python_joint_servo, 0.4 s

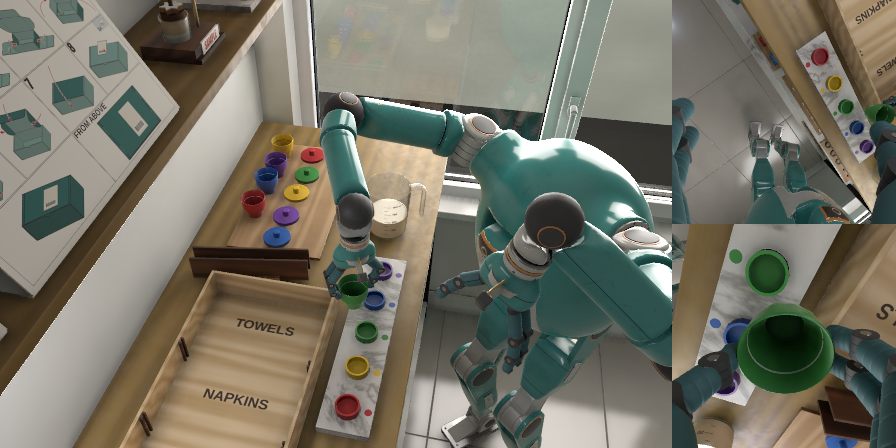R joints 118 57 -88 103 107 -86 84, 464 -125 144, -2 -7 -100, 96 -27 0, 58, tips 0 -38 145, 12 37 147, -12 36 147. L joints 117 74 -46 87 -71 114 -28, 470 248 412, 21 -20 -96, 16 -96 23, 126, tips 0 75 145, 12 -74 147, -12 -74 147. Torso joints 446. Base. Camera 940 662 1170, -36 -65 -67, -86 51 -3
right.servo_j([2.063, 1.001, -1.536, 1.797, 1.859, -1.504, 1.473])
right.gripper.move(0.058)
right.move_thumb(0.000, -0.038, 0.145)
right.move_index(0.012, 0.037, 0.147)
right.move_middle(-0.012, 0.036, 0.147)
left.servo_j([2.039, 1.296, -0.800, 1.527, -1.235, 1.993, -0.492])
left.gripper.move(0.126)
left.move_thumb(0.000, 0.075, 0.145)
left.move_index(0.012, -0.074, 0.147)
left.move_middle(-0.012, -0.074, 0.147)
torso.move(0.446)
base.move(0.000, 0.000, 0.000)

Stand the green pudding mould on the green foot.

right.servo_j([2.022, 0.903, -1.546, 1.802, 1.806, -1.440, 1.586])
right.gripper.move(0.043)
right.move_thumb(0.000, -0.027, 0.144)
right.move_index(0.012, 0.028, 0.145)
right.move_middle(-0.012, 0.027, 0.146)
left.servo_j([2.039, 1.297, -0.800, 1.527, -1.234, 1.993, -0.492])
